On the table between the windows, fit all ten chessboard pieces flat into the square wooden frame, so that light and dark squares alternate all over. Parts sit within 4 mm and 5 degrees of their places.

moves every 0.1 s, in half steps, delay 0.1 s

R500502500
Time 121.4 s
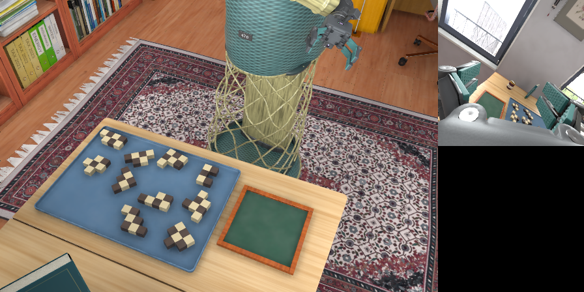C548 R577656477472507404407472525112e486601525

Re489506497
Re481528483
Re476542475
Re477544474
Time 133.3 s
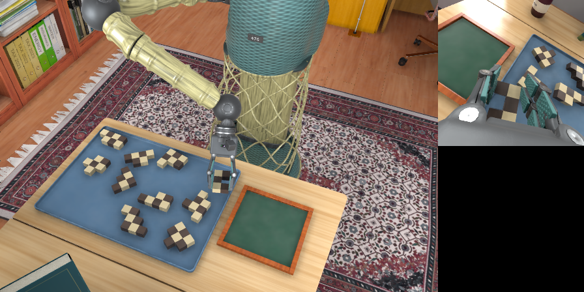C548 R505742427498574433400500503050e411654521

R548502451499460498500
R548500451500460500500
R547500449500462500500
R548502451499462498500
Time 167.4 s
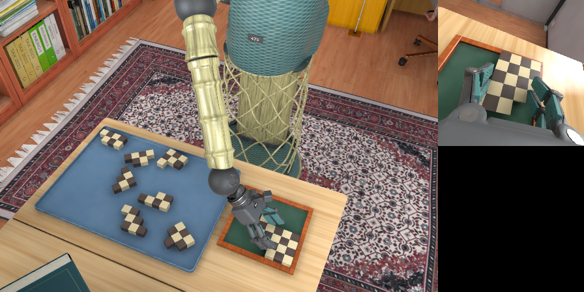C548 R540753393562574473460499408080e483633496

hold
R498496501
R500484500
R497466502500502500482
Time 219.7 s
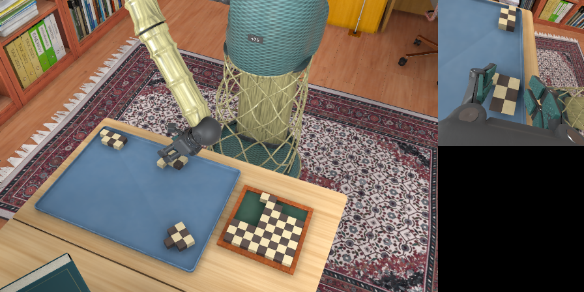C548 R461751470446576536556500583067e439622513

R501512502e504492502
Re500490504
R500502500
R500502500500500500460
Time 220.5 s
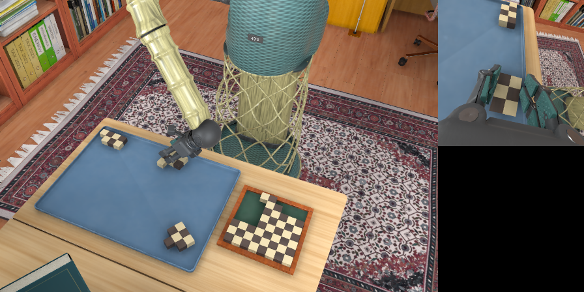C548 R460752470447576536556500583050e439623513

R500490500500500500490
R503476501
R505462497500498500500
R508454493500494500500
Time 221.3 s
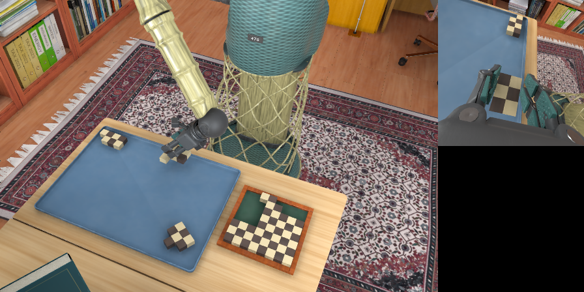C548 R465741466442577527542500591050e443614515

R523496477500464500500
R523498477500464500500
R523500477500462500500
R523500477500462500500
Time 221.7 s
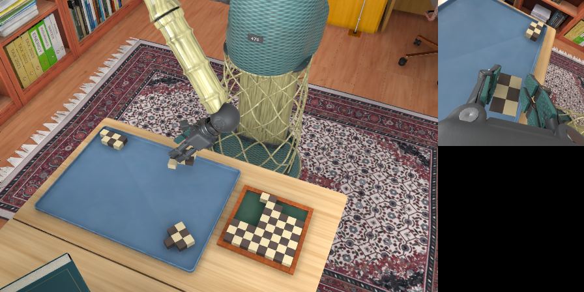C548 R470740461436576510515500599050e448612515

R522500478499462498500
R520502479499462498500
R522502478500464500500
R524500479500464500500
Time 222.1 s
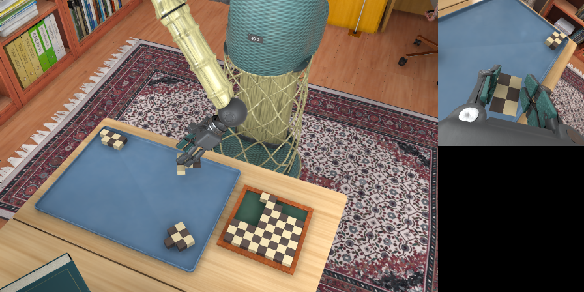C548 R474740456436577491486500599050e451610515

R524500479500462500500
R524502479499462498500
R522502478499464498500
R523502477500464500500
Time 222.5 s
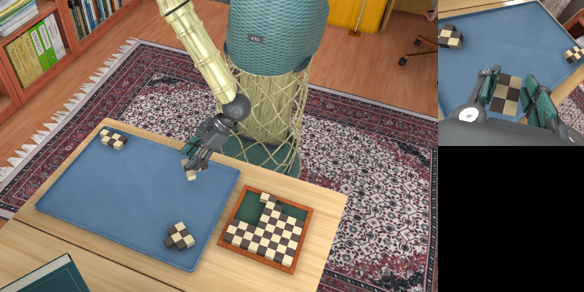C548 R480739451441577474459500591050e451608516

R524502479500462500500
R524502479500462500500
R522502478499462498500
R523502480499464498500
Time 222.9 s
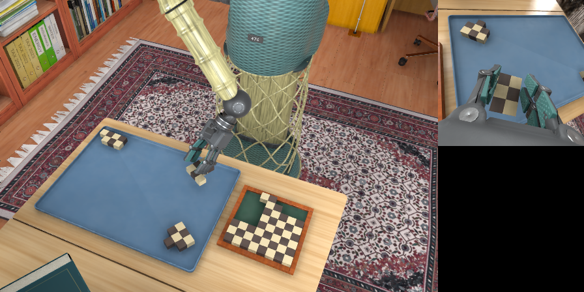C548 R485740446451577458435500576050e451607517

R524502479499462498500
R524502479500462500500
R523502480500464500500
R523502480499464498500
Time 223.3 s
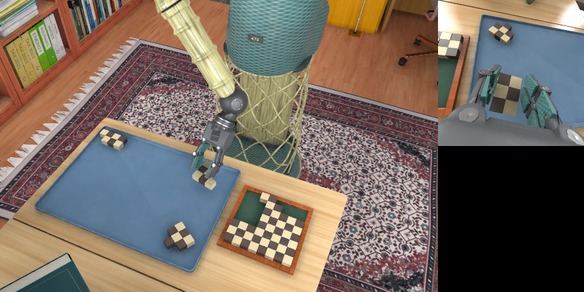C548 R490740441465576446416499555050e448607518

R523502480499462498500
R523502480500462500500
R523502480500462500500
R524502479500462500500
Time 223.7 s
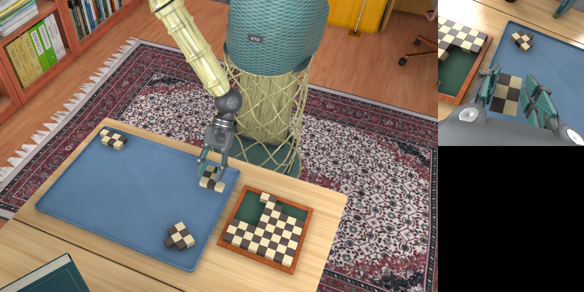C548 R495739436481576438404499529050e443608520

R524502479499462498500
R523502480501464497500
R523502480500464500500
R525502480500462500500
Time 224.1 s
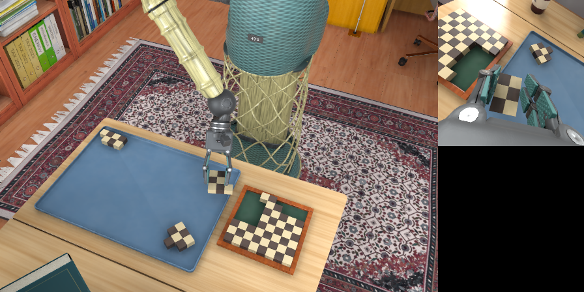C548 R501739431499577436400499501050e439609521

R525502480499462498500e497488511
R523502480499462498500e502486508
R523500480500462500500e506486506
R524500481500464500500e511486503
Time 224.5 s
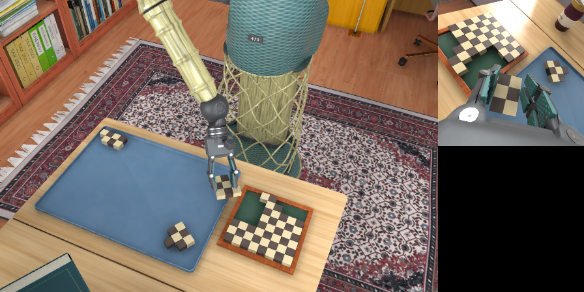C548 R506739427518576438404499472050e439610521

R525502480502464499500
R525502480502462499500
R524502481500462500500
R524502481499464498500
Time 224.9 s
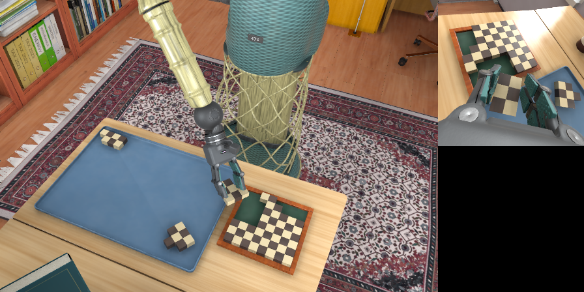C548 R511739422534577446416500446050e443609519

R523502480499464498500
R523502480500462500500
R524502481500462500500
R524502481500464500500
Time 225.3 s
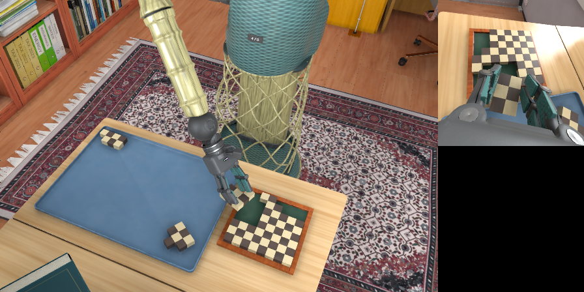C548 R517740418549577458435500424050e448611515

R521502481500466500500
R524504481500470500500
R527504479500474500500
R528504476499480498500
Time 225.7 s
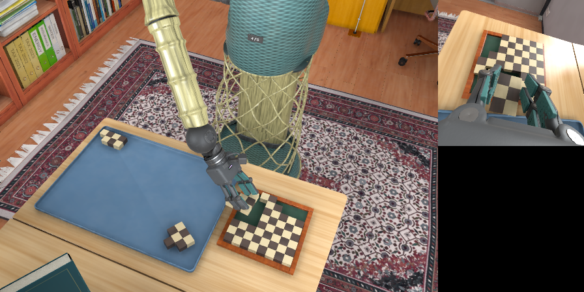C548 R522740414557577471454500411050e454615510

R523508480499488498500
R516512484500494500500
R509510492
R503510498
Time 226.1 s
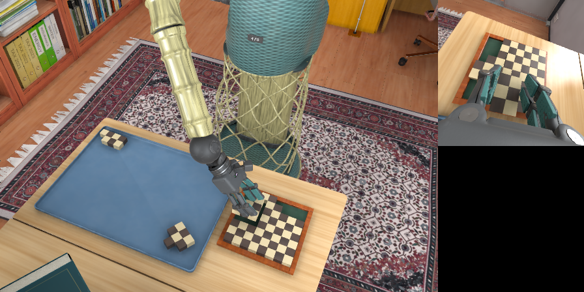C548 R525742410559577475460500408050e458619507

R500510500
R500508500
R500506500
R500506500
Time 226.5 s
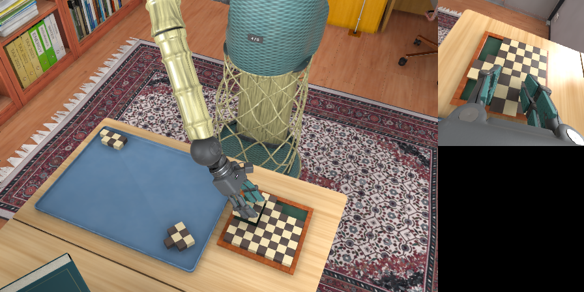C548 R525743410559577474460500409050e457620506

R500506500
hold
hold
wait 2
R502506499498500501500
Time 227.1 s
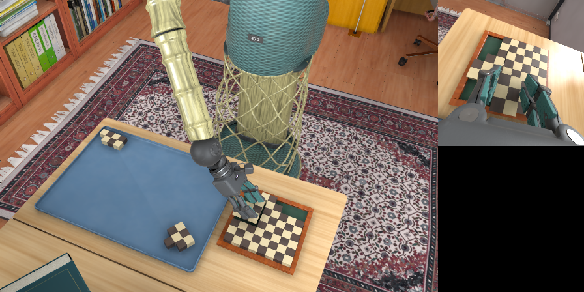C548 R525744410559577474459500409050e457621506

R503510498
R504512500
R501512502
R500512500
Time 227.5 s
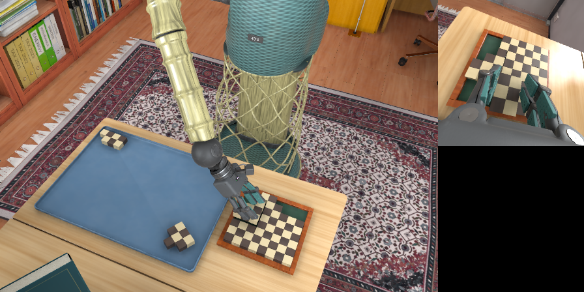C548 R526745410559577474460500409050e457622506

R500514500
R502514499
R502512496
R502508496
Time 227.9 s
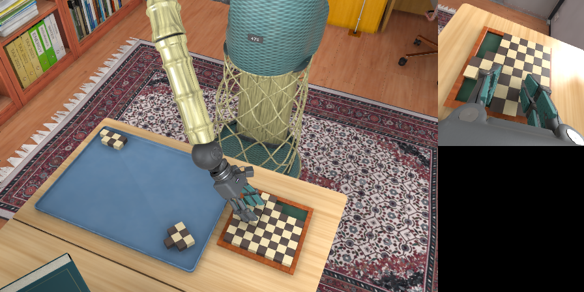C548 R526748410559577474459500409050e457624505

R502508499
R500510500
R500512500
hold
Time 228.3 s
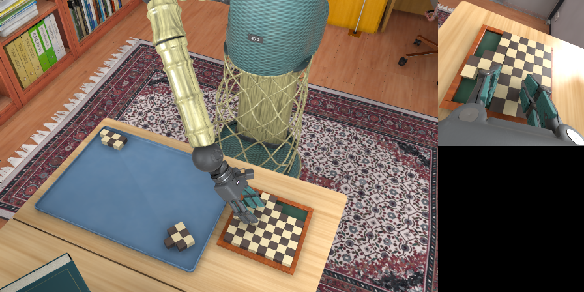C548 R526750409559577474459499409050e457626504

hold
R500502500
hold
hold
hold
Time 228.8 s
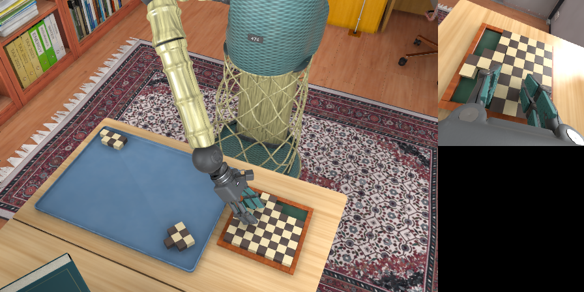C548 R526750409559577474459499409050e457626504

R500500500498498501510
R500500500498498501509
R500502500500500500500
hold
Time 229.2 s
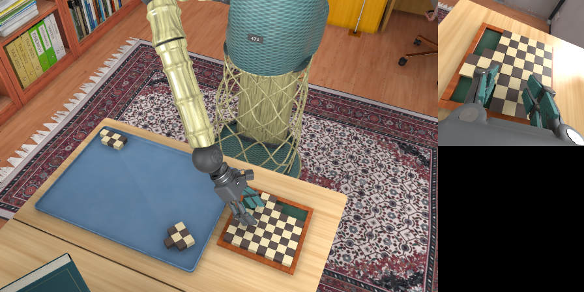C548 R526750409559577474460499408059e457626504

hold
hold
R502490499500500500534
R498476501
R488464507500502500500
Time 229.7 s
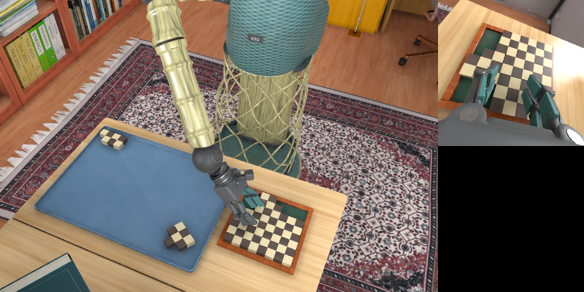C548 R526749409559577474460499408067e458624505

R475458517500506500500
R453464530500512500500
R430476544500520500500
R417488552500528500500
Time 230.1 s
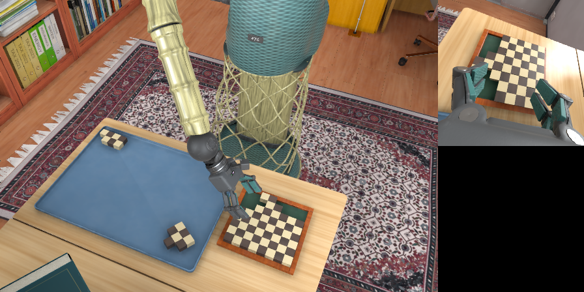C548 R518740414556577469454499411093e450614513

R413498554502534499500
R413502554502534499500
R413504556500536500500
R413502556500536500500
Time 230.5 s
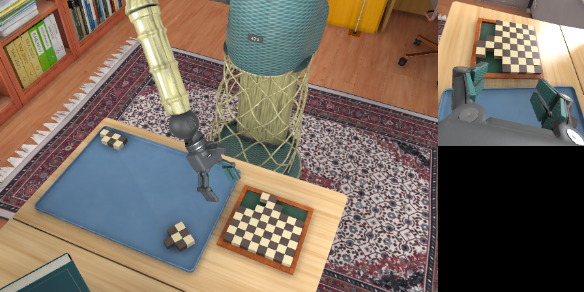C548 R499739426548576456433499426093e431610525

R411502558500536500500
R413502556500536500500
R412502555500536500500
R412502555500536500500e443486573
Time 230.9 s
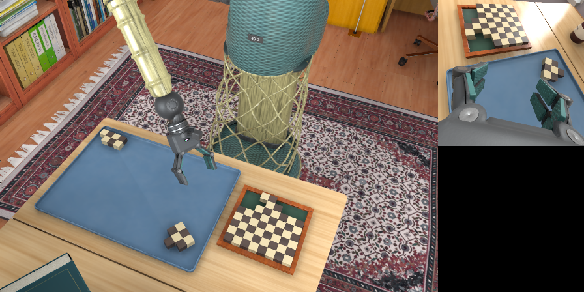C548 R480739439534576444415499448093e411612542

R414504555503536501500e451484571
R414502555503534501500e451490573
R413502556500536500500e451494578
R411502558500536500500e455496578
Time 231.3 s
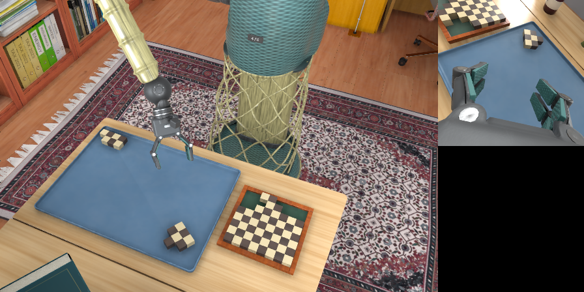C548 R460739451518576437404500473093e398613558

R413504556501536502500e459496576
R412502555501536502500e463496575
R412502555500536500500e469496574
R411504558500538500500
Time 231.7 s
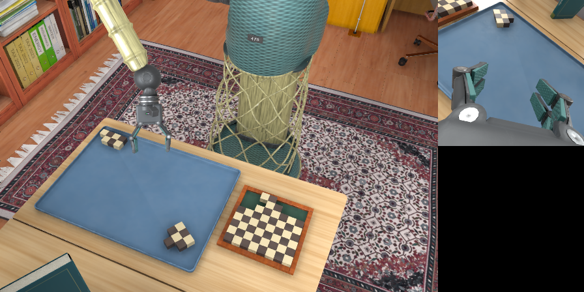C548 R440739464500576435400500500093e387616575

R412502555501538502500
R412502555501536502500
R413504554501536502500
R419510552501530502500
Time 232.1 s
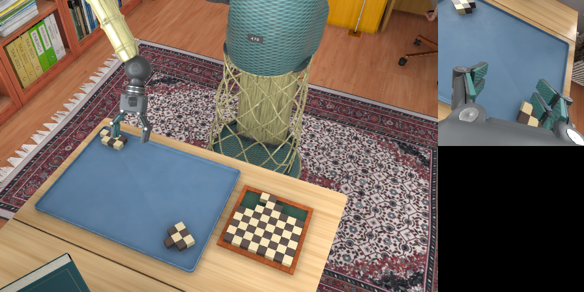C548 R421739477483576437404501527093e380620591

R429514545501524502500
R445524533501516502500
R461530521
R478530513500504500500
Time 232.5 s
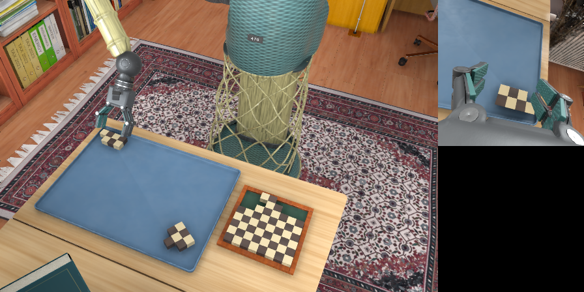C548 R407743486473576441409500542093e376625600

R491524505
hold
hold
R502500499
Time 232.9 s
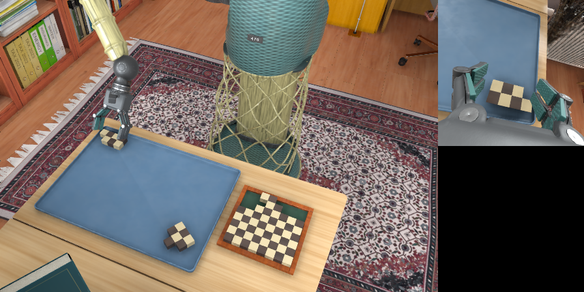C548 R405747487472576441410501543093e375628600

hold
hold
hold
R497514495e505490492
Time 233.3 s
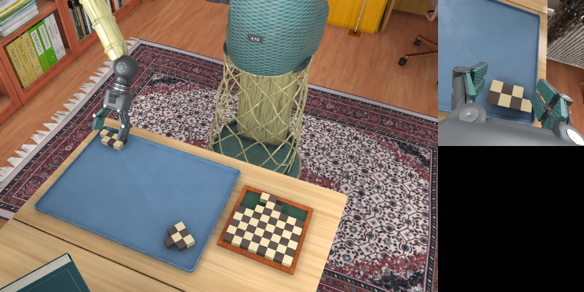C548 R405747487472576441410500543093e375628600

R493526492e503498486
R497528495501498502500e499506491
R499524498e497506499
R500516500
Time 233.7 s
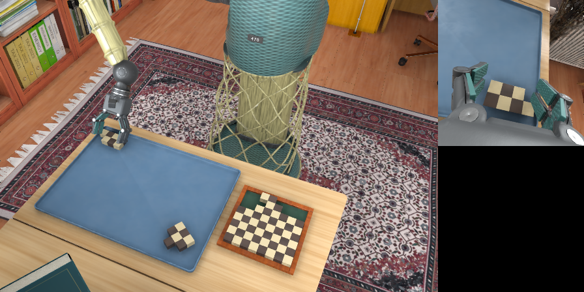C548 R403752486472576441409500542093e374630597

R503510501
hold
R502502499
R500502500500500500460
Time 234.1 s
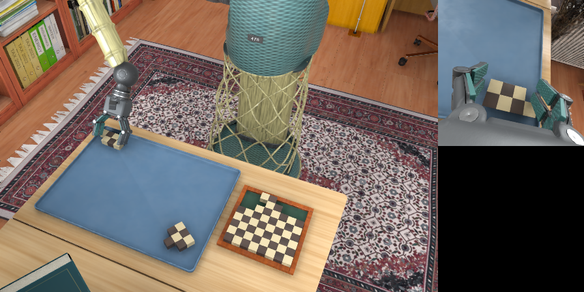C548 R404753486472576441409500542093e374631597

R500502500500500500460
R502502499500500500460
R502504499500500500490
R502500499500500500490
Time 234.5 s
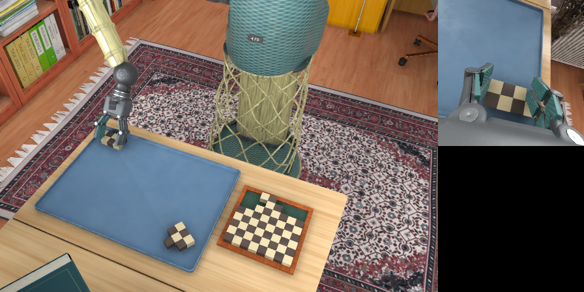C548 R404753486472576441409500542076e374631597

R502490499500500500490
R502476499
R506462499
R515452494
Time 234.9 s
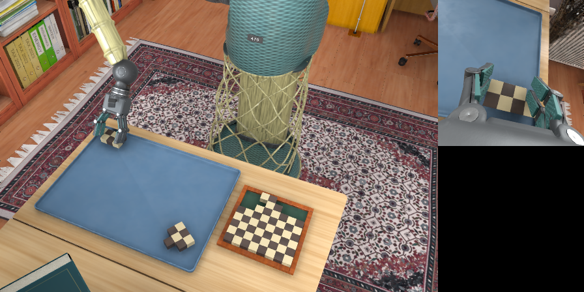C548 R404748486472576441409500542076e375628599

R538458482
R562470470e531454454
R581486461e533464427
R595494456e539472412
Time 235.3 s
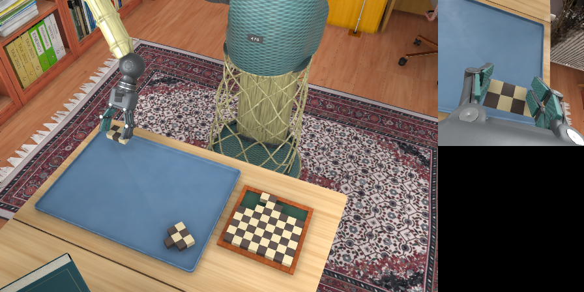C548 R416741480472576441409500542076e381620588

R598500454e543476407
R601502454e548480404
R601500451e552482407
R601502451499498498500e556482411
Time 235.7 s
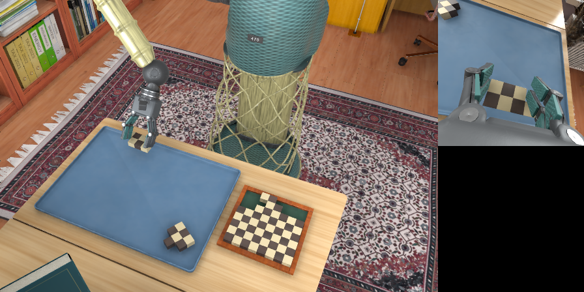C548 R438740470472576441409499543076e390618566

R600502452e561484415
R598500454e565484417
R599502455
R599502455
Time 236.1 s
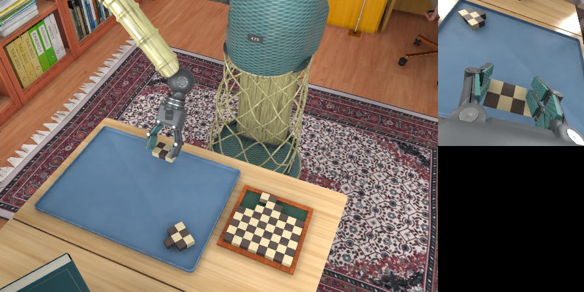C548 R460740459473576441409500542076e405617545

R598502454
R598502454
R600500452
R601500454498498501500e581492440
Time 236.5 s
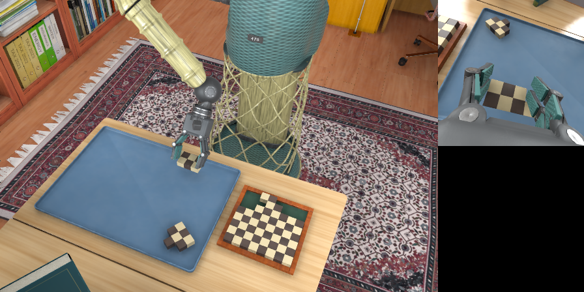C548 R481740449473576441409500542076e421618528

R601502454e583494444
R598502454e578498451
R598500454e577500454
R599502455e579500458
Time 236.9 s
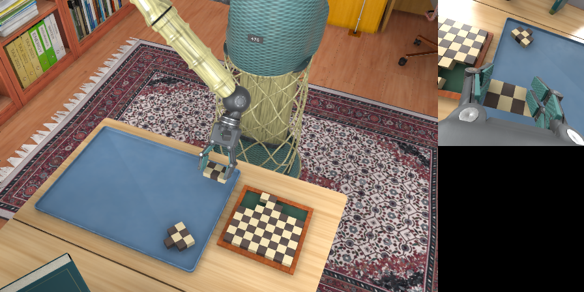C548 R503740438473576441409500542076e439620515

R601500454
R601502454
R596502455499498498500
R596502455
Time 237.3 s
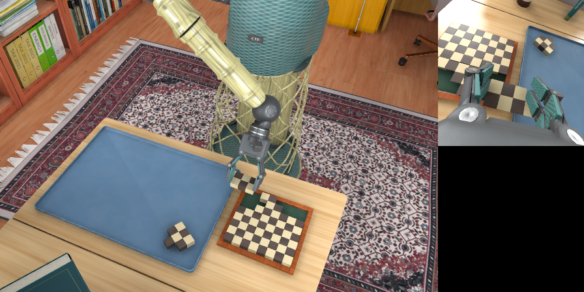C548 R525740428473576441409500541076e457624505

R596500455
R601500454
R593502457
R581502461
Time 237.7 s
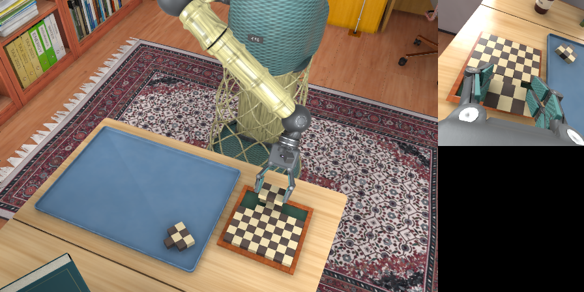C548 R546740418473576441409500541076e475630498

R567504467
R555506475
R539508484
R524510490500498500500e525498499
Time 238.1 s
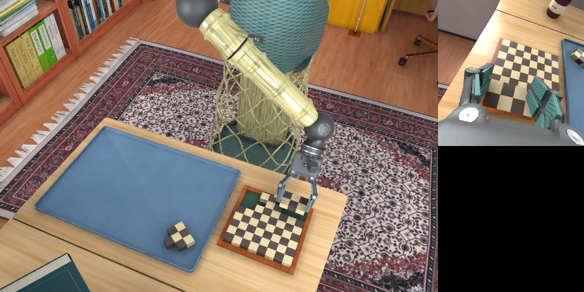C548 R559741412473576441409500541076e485635495

R510510494e514494501
R502510499e503496501
R498510501e498496501
R498508501e498496501
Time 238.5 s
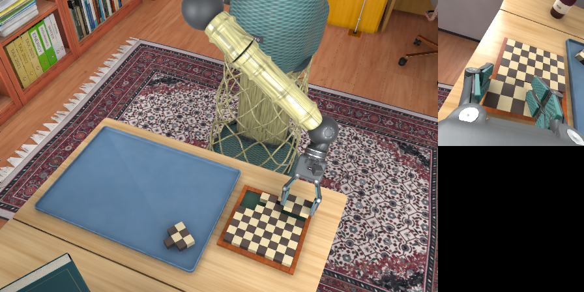C548 R560743411474576440408500540076e487636495

R500506500
R500506500
R500506500
hold
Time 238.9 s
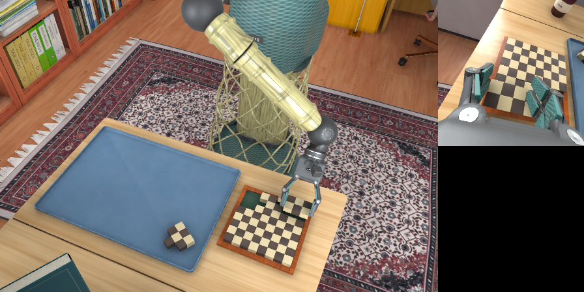C548 R560744411474576440408500540076e487637494

hold
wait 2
R499508505
R498514508498498501500
R499514505
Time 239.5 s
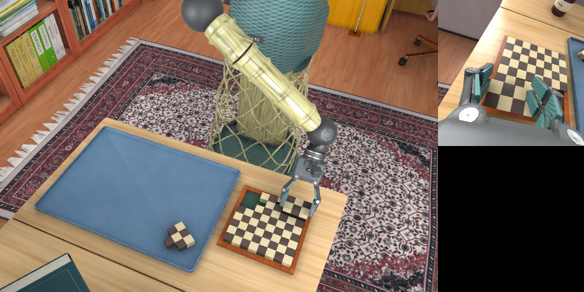C548 R560746412474576440408500540076e487637494

R500514500
R500514500
R500514500
R497512499
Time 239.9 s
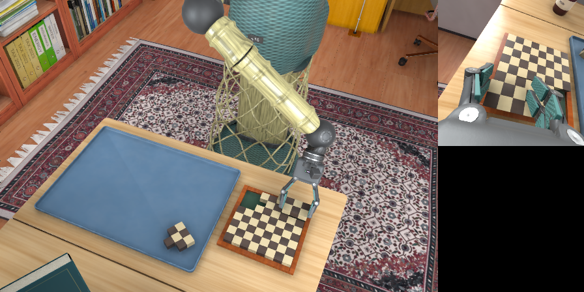C548 R560748412474575440408500539076e488639494

R495512499
R495510499
R498508501
R500508500
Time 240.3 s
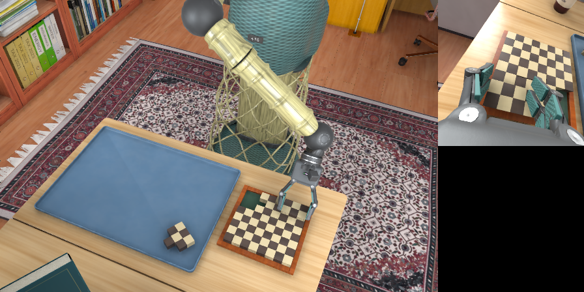C548 R559750412474575440408500539076e487640493

R500510500
hold
hold
hold
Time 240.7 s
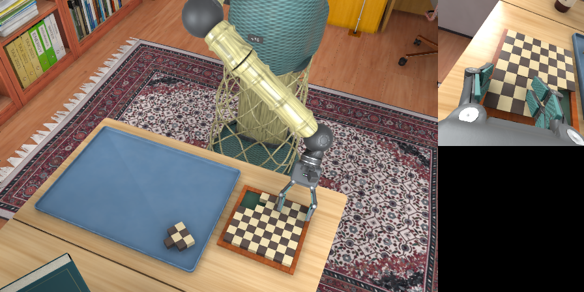C548 R559751412474575440408500539076e488641493

hold
hold
R500502500500500500510
R501502502500500500509
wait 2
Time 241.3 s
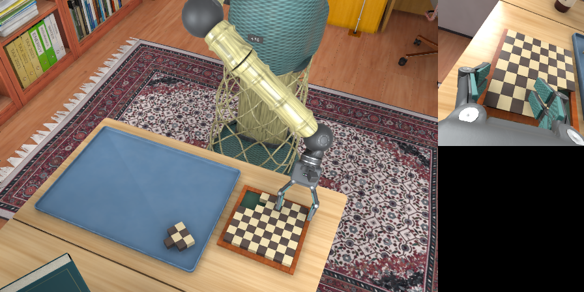C548 R559751412474575440408500539085e488641493

hold
hold
R500492500500500500508
R499478498
R489464497500502500500
